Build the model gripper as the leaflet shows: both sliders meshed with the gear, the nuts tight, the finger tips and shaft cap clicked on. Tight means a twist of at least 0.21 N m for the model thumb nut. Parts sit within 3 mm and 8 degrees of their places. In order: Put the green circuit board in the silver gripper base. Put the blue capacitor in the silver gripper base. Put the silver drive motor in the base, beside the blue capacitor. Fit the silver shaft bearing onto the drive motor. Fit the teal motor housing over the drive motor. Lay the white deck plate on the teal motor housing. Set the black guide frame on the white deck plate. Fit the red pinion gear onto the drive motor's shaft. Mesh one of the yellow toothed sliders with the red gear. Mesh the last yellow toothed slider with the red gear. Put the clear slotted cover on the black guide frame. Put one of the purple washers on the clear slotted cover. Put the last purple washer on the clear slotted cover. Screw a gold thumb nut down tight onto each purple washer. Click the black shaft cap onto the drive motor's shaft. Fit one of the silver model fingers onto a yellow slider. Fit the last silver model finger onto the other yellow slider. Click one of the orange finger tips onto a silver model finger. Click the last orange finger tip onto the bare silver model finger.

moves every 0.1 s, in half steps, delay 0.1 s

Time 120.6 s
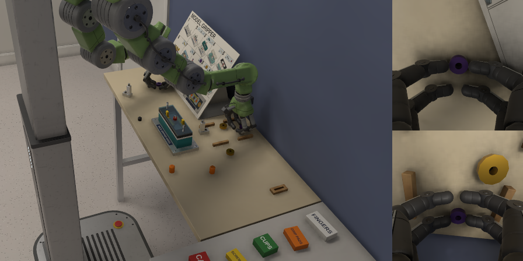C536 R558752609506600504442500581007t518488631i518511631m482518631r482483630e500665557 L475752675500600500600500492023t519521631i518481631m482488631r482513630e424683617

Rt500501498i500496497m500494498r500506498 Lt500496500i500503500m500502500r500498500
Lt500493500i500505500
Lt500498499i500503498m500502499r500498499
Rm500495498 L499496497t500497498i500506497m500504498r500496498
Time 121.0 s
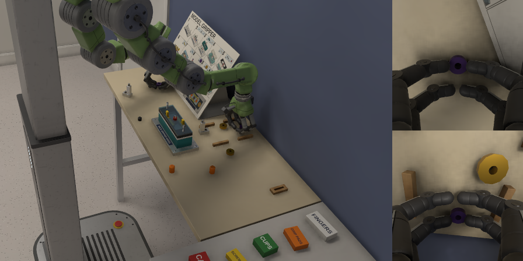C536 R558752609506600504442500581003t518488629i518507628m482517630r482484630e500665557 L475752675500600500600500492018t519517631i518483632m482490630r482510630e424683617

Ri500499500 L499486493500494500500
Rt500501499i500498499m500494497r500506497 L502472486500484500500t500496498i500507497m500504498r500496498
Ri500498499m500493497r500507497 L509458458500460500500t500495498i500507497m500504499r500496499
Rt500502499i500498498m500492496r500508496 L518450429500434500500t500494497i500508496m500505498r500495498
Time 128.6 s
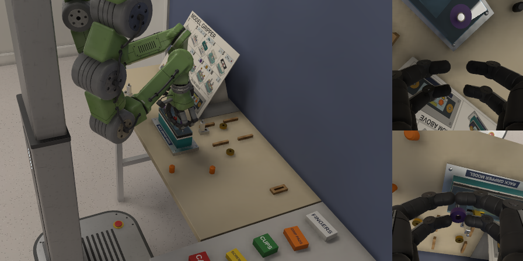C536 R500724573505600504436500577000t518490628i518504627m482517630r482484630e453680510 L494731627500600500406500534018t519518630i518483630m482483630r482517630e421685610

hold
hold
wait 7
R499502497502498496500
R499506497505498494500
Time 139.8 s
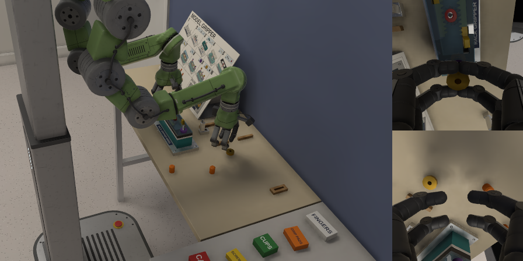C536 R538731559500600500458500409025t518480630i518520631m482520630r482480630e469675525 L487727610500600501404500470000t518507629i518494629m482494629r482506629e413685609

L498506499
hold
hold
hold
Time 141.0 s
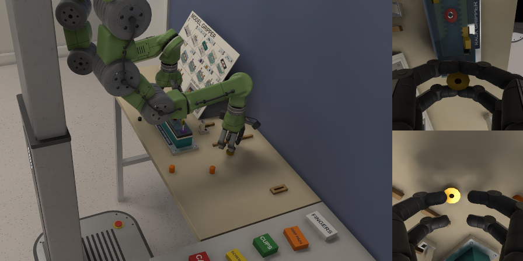C536 R546742569499600499458499409025t518480630i518520631m482520630r482480630e479676531 L488729610500600501404500470000t518507629i518495629m482494629r482506629e413685609

R502508505
hold
R500498500
hold
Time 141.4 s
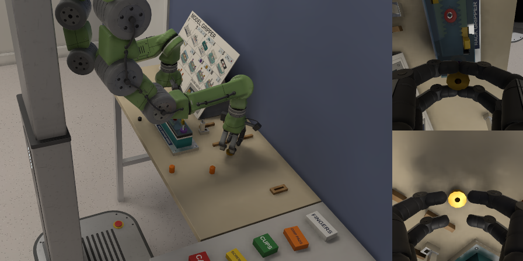C536 R547744570500600499458499409025t518480630i518520631m482520630r482480630e480676532 L487728610500600501404501470000t518507629i518495629m482494630r482506629e413685609

hold
hold
R496510498
R496520500 Lt501494497m499510494
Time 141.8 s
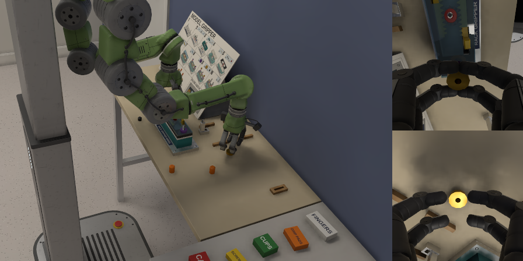C536 R547744570500600500458500409025t518480630i518520631m482520630r482480630e480676532 L488729610500600501404500470000t518507629i518495629m482494630r482506629e413685609

R496530500
R498530499
R496524498
R498514499t500503500i500497500m500497500r500503500 Lt499493496i499510494m499511493r499489494
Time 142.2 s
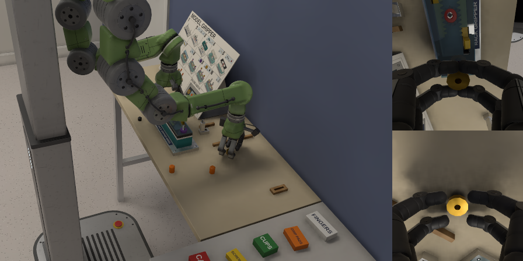C536 R547750570500600499458499409025t518480630i518520631m482520630r482480630e481677532 L488729610500600501404500470000t519507630i518494629m482495629r482507629e413685609

R498508499t500506500i500495500m500495500r500505500
R498504499i500495500
Ri500495500m500495500r500505500
Rt500502500i500495500m500495500r500505500
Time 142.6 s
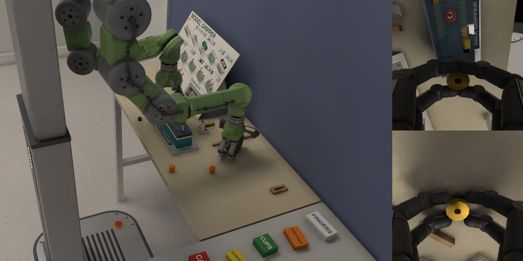C536 R547752570500600500458500409015t518485630i518516631m482515630r482485630e481677532 L487729610500600501404500470000t518507630i518494629m482494629r482506629e413685609

Rt500503500i500495500m500495500r500505500
Rt500503500
Rt500499500i500499500m500499500r500501500
Rt500500499i500496498m500496498r500504498
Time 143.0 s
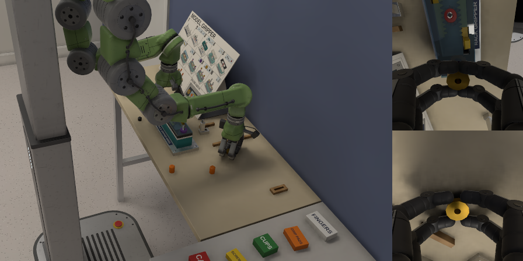C536 R547752570500600500458500409007t518488631i518511631m482511631r482489631e481677532 L488729610500600501404500470000t518507630i518494629m482494629r482506629e413685609

Rt500504497i500492495m500492495r500508495
Rt500507496i500489493m500489493r500512493
hold
R498496499500498500500t500503498i500494496m500494497r500506496
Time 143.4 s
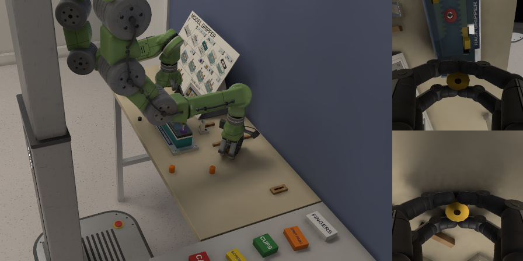C536 R547752570500600500458500409000t518491628i518506628m482506627r482493628e481677532 L488729610500600501404500470000t518507630i518494629m482494629r482506629e413685609

R494484499500494500500t500503500i500495499m500495499r500506498
R487468500500484500500
R460452505500460500500t500503499m500494498r500507497
R434440509500432500500t500504498i500493497m500492497r500509496
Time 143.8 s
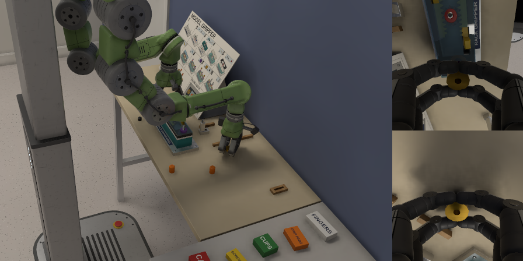C536 R545748570500600500466500406000t518492629i518506629m482506629r482493629e479677532 L488729610500600501404500470000t518507630i518494629m482494629r482506629e413685609

R418438510500414500500t500505497i500491495m500491495r500510495
R416442509500406500500t500506497i500490495m500490495r500511494
R418446510499402502500t500507496i500490494m500489494r500512493
R420448511499400502500
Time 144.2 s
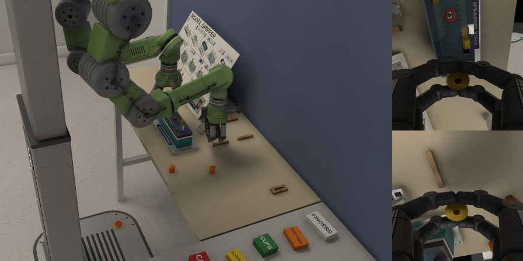C536 R528735573501600500527500404000t519492629i518505629m482505629r482493630e468676526 L487728610500600501404500470000t518507630i518494629m482494629r482506629e413685609

R420448511499402502500i500490494
R416450509499406502500
R419460508499418502500
R428476508499434502500
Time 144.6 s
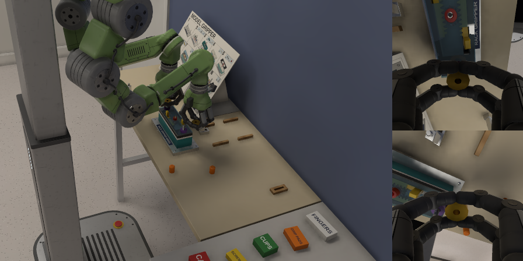C536 R512725575502600500582499443000t519493629i518505629m482505629r482493630e459672520 L488729610500600501404500470000t518507630i518494629m482494629r482506629e413685609

R451498506499458502500
R477514502499476502500
R493514501
R497504501501496503500
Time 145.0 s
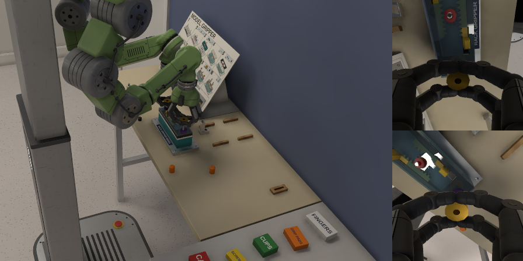C536 R503725576501600500595499468000t519493629i518505629m482505629r482493630e456670515 L487729610500600501404500470000t518507630i518494629m482494629r482506629e413685609

hold
hold
R499504497498500504500
R501506498497500505500
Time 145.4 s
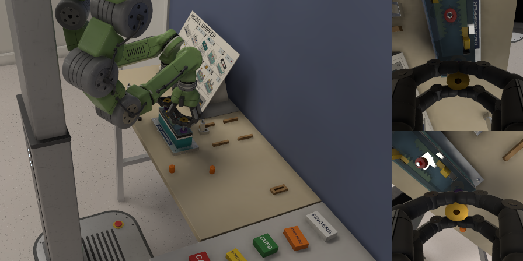C536 R503725576500600500595500468000t519493629i518505629m482505629r482493630e456670516 L487729610500600501404500470000t518507630i518494629m482494629r482506629e413685609

R503506499497500505500
R500506500
R500506500499500502500
R498504499
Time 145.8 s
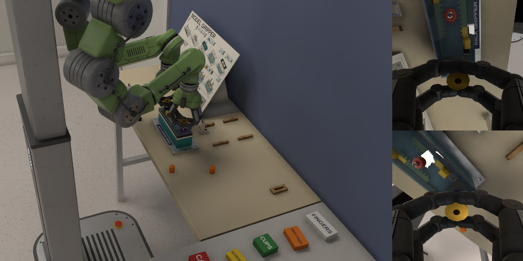C536 R504727576496600499595503468000t519493629i518505629m482505629r482493630e457670517 L488729610500600501404500470000t518507630i518494629m482494629r482506629e413685609

R498504499
R498504499
R498506499
R498506499
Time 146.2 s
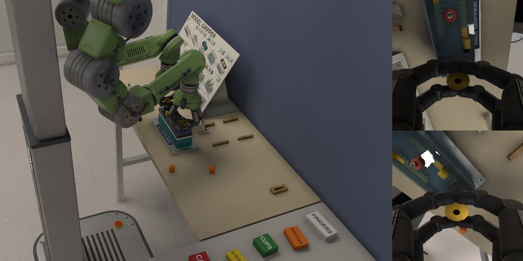C536 R504728576496600498595503468000t519493629i518505629m482505629r482493630e458671518 L487729610500600501404500470000t518507630i518494629m482494629r482506629e413685609

hold
hold
hold
R498504499502500496500 L496506498
R496508498503500495500 L496512498
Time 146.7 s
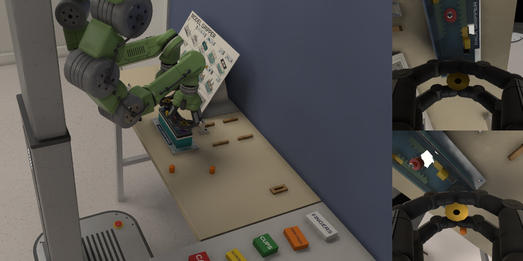C536 R504729576496600499595503468000t519493629i518505629m482505629r482493630e458671517 L488729610500600501404501470000t518507630i518494629m482494629r482506629e413685609

R496508498503500495500 L496510498497500501500
R498506499503510495500 L497504501497508501500
R498504499501550498500 L496500500500548500500
R498502499501594498500 L496498500501594498500
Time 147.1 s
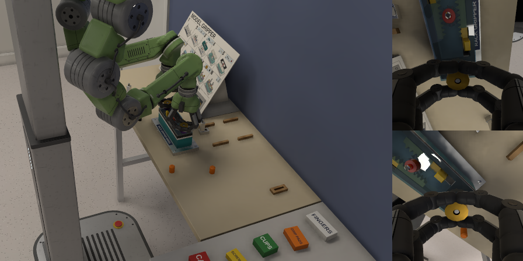C536 R504731576500600500593500462000t519493629i518505629m482505629r482493629e456672516 L488730610500600499403500476000t518506630i518494630m482494630r482506629e413685609

R498500499500618500500 L496500500500618500500
R498500499500624500500 L496500500500624500500i500511493m500512493r500488493
R498500499498624499500 L496500500500626500500
R500498500498624499500 L496500500500626500500
